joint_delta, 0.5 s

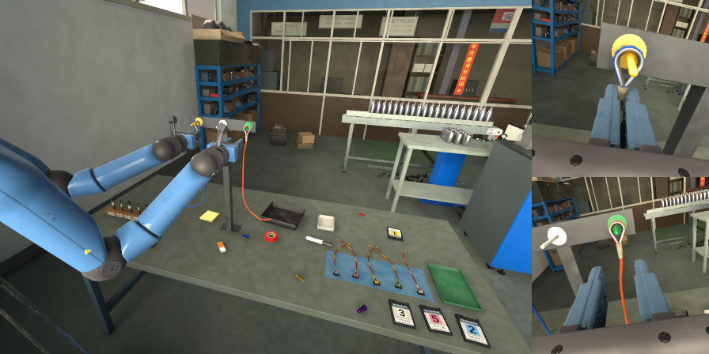R joints 14 15 110 43 -44 146, 696 -264 525, 97 24 0, 24 -97 0, 32. L joints -32 34 75 -73 -49 -115, 757 -21 505, 97 25 0, 25 -97 0, 9. Torso joints 803. Base. Camera 4 -779 802, 79 44 -43, 50 -87 3

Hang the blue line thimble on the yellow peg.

L500500500500500500523 B500500500
